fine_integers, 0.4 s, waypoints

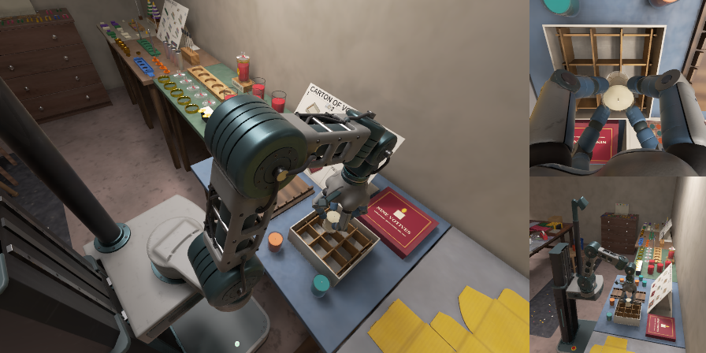R 426 -208 145, -1 1 -100, 75 66 0, 40, tips 0 -29 157, 30 0 158, 0 30 157, -29 0 157. Base. Camera 18 -337 694, 48 49 -73, 74 -67 4
42613,-20817,14483,-12865,-28536,-92,4017,0,-2921,15689,3021,0,15771,0,2997,15694,-2891,0,15749,0,0,0

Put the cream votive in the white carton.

42959,-22817,13859,-12952,-28551,-57,2543,0,-1785,15199,1073,0,14918,100,1132,14837,-1016,0,14919,3,2,-1
